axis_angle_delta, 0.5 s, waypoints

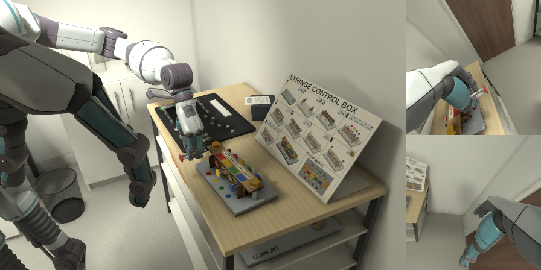R 592 -365 533, 0 0 -100, 100 0 0, 119, tips 21 -14 152, 30 130 154, 6 130 155. L 570 223 130, -1 0 -100, -58 81 0, 13, tips 22 -40 154, 33 -75 154, 9 -74 154. Base. Camera 769 -581 729, -16 82 -54, 99 15 -7

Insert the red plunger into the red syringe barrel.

right position: -0.1 0.1 0.1; rotation: 0.80 -0.57 0.16 0.1
left position: 0.4 -1.1 -4.6; rotation: -0.26 -0.97 -0.03 0.5; gripper: 0.0; thumb: 0.0 -0.9 -0.3; index: -0.1 0.4 -0.1; middle: 0.0 0.5 -0.2
base: 0.0 0.0 0.0
